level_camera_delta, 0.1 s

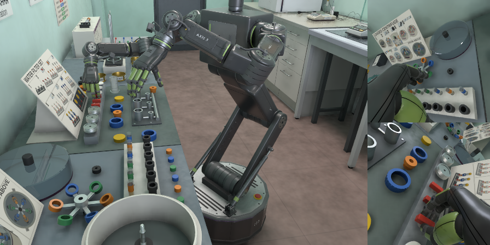R -420 574 1357, 0 100 0, 17 0 -99, 6, tips 16 38 123, 25 59 125, 5 60 124, -10 40 63, -21 39 57. L -121 364 923, 0 100 0, 76 0 65, 96, tips 15 12 123, 21 -106 124, 4 -106 125, -13 -107 122, -28 -104 102. Base. Camera 1409, 0 47 88, 100 -1 0

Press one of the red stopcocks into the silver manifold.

R503478500500498500494t506537477i494479489m500479489r500500497l501501498 L500500500 B500500500
